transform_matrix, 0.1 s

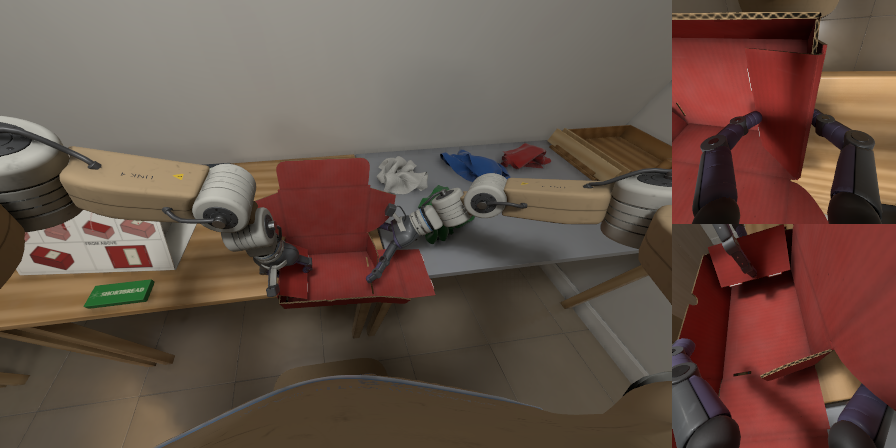R 411 -125 863, 2 78 -62, 96 -20 -21, 126, tips 0 -101 127, 0 102 129. L 376 68 852, 16 -15 -98, 1 99 -15, 52, tips 0 35 146, 0 -34 147. Base. Head -7 51. Camera 97 -11 1373, 63 -8 -78, -12 -99 0
right matrix: 0.289 0.957 0.025 0.411 0.593 -0.199 0.780 -0.125 0.752 -0.211 -0.625 0.863; gripper: 0.126; thumb: 0.000 -0.101 0.127; index: 0.000 0.102 0.129
left matrix: -0.987 0.006 0.161 0.376 -0.018 0.989 -0.145 0.068 -0.161 -0.146 -0.976 0.852; gripper: 0.052; thumb: 0.000 0.035 0.146; index: 0.000 -0.034 0.147
base: 0.000 0.000 0.000
head: -0.123 0.884

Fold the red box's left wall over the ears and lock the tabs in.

right matrix: 0.301 0.952 -0.056 0.394 0.659 -0.165 0.734 -0.123 0.689 -0.258 -0.677 0.864; thumb: 0.000 -0.102 0.126; index: 0.000 0.103 0.128
left matrix: -0.987 0.006 0.161 0.376 -0.018 0.990 -0.143 0.068 -0.160 -0.144 -0.976 0.852; gripper: 0.049; thumb: 0.000 0.034 0.146; index: 0.000 -0.032 0.147
